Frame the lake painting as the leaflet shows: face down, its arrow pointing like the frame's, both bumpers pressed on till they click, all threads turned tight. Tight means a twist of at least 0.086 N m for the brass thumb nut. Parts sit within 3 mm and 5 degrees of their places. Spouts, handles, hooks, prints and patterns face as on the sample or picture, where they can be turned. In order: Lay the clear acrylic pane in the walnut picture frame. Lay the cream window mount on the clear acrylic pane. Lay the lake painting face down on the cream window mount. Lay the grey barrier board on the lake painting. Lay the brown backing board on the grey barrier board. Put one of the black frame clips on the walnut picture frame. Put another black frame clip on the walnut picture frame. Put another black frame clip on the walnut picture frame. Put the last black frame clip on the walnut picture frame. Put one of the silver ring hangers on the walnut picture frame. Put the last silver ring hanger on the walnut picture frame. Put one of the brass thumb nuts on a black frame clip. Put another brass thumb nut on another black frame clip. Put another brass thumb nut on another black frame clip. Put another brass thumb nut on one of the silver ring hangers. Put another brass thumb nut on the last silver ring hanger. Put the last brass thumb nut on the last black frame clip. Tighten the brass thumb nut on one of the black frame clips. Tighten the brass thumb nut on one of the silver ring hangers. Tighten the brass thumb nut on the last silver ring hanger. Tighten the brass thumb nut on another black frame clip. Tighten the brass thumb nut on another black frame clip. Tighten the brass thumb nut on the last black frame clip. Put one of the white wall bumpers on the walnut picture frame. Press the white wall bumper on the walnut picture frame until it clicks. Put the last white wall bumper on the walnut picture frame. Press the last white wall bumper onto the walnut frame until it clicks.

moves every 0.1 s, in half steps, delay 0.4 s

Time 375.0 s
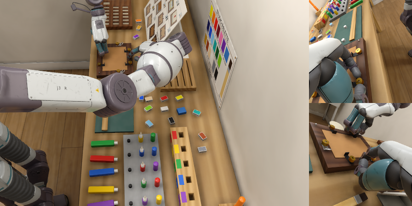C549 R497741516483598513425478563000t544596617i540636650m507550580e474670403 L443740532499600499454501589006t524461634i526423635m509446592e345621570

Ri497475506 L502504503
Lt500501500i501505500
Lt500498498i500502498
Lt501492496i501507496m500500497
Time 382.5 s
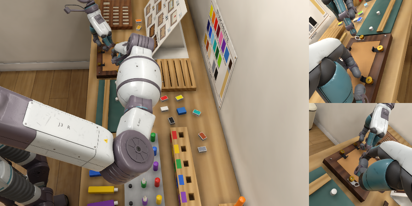C549 R472726489499600507466493594000t544596617i540636650m507550580e484675347 L446736536501600498427502568007t524461633i527422636m509445593e337617570

R493510493
hold
hold
hold
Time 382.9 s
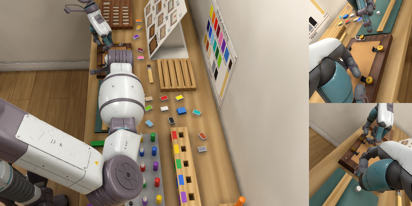C549 R465732480501600506482494598000t544596617i540636650m507550580e478681338 L445736536501600498427502568007t524461633i527422636m509445593e338618570

hold
R497504499
hold
hold
R500502500
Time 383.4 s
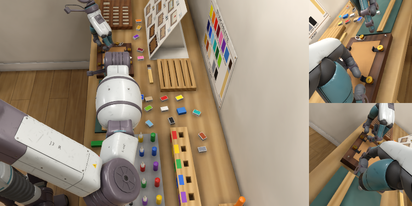C549 R464732479500600506483495598000t544596617i540636650m507550580e478681338 L445736536501600498427502568007t524461633i527422636m509445593e338618570

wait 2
R502512503507498503500
R506520506513496506500
R505526504512498504500
R504524502508498502500
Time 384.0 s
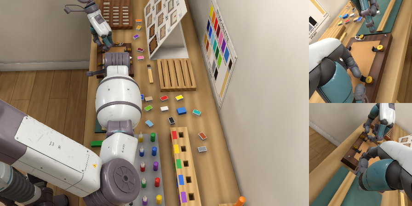C549 R464733479500600506483495598000t544596617i540636650m507550580e478682338 L445737536501600498427502568007t524461633i527422636m509445593e338618570

hold
R503504501
hold
R500502500
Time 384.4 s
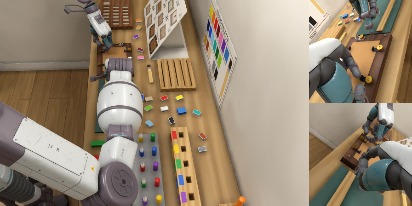C549 R465737481497599513482487597000t544596617i540636650m507550580e475683335 L445737536501600498427502568007t524461633i527422636m509445593e338618570

hold
R499512498
R499520498
R499522498
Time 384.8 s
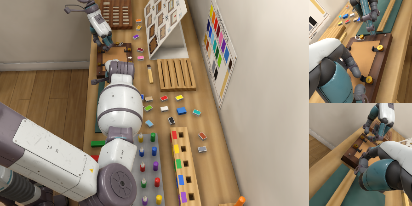C549 R465738481497599514481486597000t544596617i540636650m507550580e475683335 L445737536501600498427502568007t524461633i527422636m509445593e338618570

R501518497
R501522494
R501524494
R500524496i499496502
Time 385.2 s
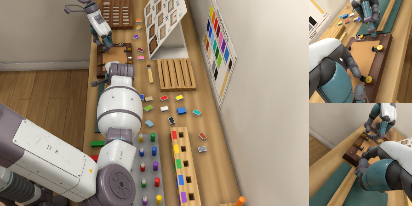C549 R465740481497599515481485597000t544596617i540637649m507550580e475684335 L445737536501600498427502568007t524461633i527422636m509445593e338618570

R500526496
R500528496i499493503
R501528497
R501528497i499491504
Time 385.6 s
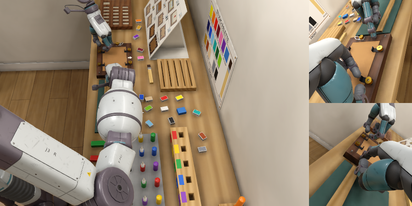C549 R465742480496598518481482597000t544596617i541641647m507550580e474685333 L445737535501600498427502568007t524461633i527422636m509445593e338618570

R499528498i499490504
R499530498i499489505
R500530500i500487505
hold
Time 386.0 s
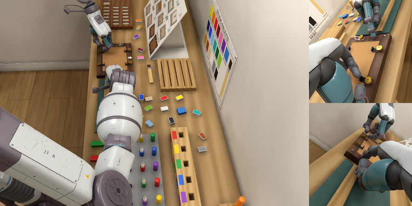C549 R465743479495598520481480596000t544596617i541644646m507550580e473685331 L445737535501600498427502568007t524461633i527422636m509445593e338618570

Ri499485506
Ri499484507
Ri498483507
R499528498482500494500i498482507 L504500502
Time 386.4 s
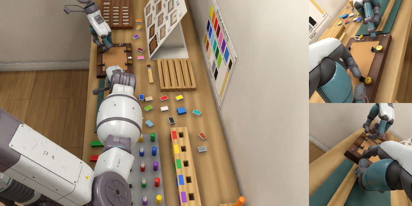C549 R465743479495598521482478596000t544596617i541644645m507550580e473685331 L445737535501600498427502568007t524461633i527422636m509445593e338618570

R499532498i498480508 L511496503
R499534498i498479508 L521492504
R499534498i498478508 L537486507500498500500e525498503
Ri497476508 L555482509
Ri497475508 L572482510500498500500
Ri497474508 L578490508500498500500
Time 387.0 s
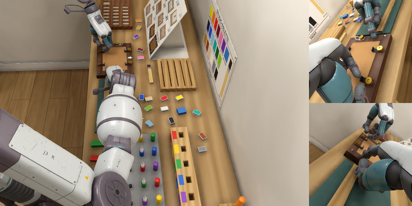C549 R465743479494597522482478596000t544596617i541643646m507550580e472685331 L446736535501600498427502568007t524461633i527422636m509445593e339618570

R500536496i497473508 L583498510
Ri497472508 L583508510500498500500
L573516509500496500500
Ri496471509 L562520509
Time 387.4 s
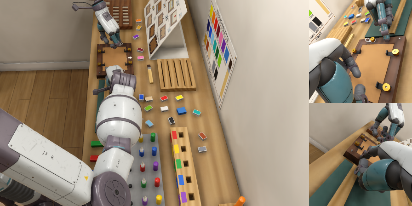C549 R465743480494597522482477596000t544596617i541642647m507550580e472685331 L459732536501600498426502567007t524461633i527422636m509445593e349620571

Ri496471509 L544518506
Ri496470509 L528514504
Ri496468509
hold
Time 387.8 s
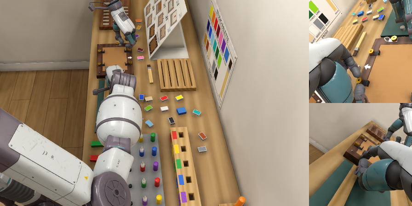C549 R465743480494597522482477596000t544596617i541641647m507550580e472686331 L475734538501600498425502566007t524461633i527422636m509445593e363625569

Ri496468508
hold
R500540493i496468508
Ri496467508
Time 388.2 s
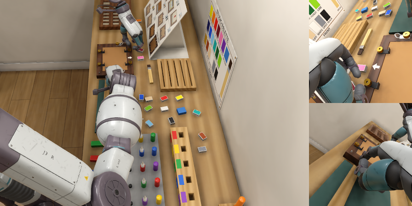C549 R465743480494597523482477596000t544596617i541640648m507550580e472685331 L480737538501600498425502566007t524461633i527422636m509445593e366626569

L504500502
hold
R502538492i495466507
hold
Ri495465507
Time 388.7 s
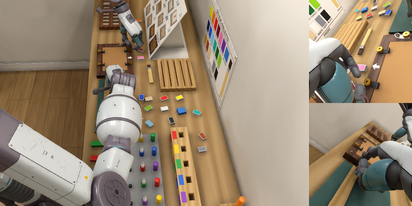C549 R465743480494597523482476596000t544596617i541639649m507550580e472686331 L480736538501600499425502566007t524461633i527422636m509445593e366626569

hold
Ri496466507 L502502499500508500500t500502500i500499500
L501502497500526500500
Ri496466507 L500504496500544500500
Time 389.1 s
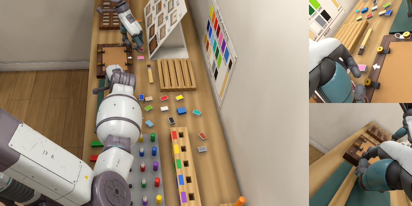C549 R465743480494597523482477596000t544596617i540637649m507550580e472686331 L480736538501600499425502566007t524461633i527422636m509445593e366626569

Ri496465507 L498506497500558500500
L498506492501566502500e554514488
R503542489 L498504492501568502500e561510488
R503540489 L500504493501558502500
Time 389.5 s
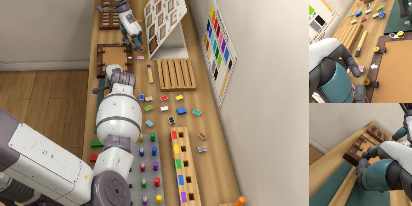C549 R465742480494597523482477596000t544596617i540637649m507550580e472686331 L479736538502600499438502578009t524463633i527421636m509445593e368628568

L499514494499542503500
L502514499501526502500
L501516502
Ri495465506 L498514497
